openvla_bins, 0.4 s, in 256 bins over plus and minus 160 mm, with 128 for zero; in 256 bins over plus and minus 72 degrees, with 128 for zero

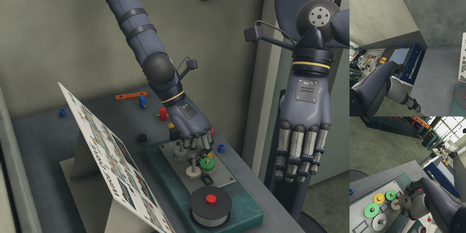R 50 78 1057, 0 78 62, 74 42 -52, 32, tips 15 22 124, 23 69 125, 6 68 125, -10 43 56, -22 42 51. L 192 59 734, 0 78 62, 26 -60 76, 96, tips 15 12 123, 21 -106 124, 4 -106 125, -13 -107 122, -28 -104 102. Camera 1739, 0 -78 -62

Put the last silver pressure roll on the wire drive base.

128 133 131 128 128 128 46 128 128 128 128 128 128 128 128 128 128 128 128 128 128 128 128 128 128 128 128 128 255 128 128 128 128 128 128 128 128 128 128 128 128 128 128 128
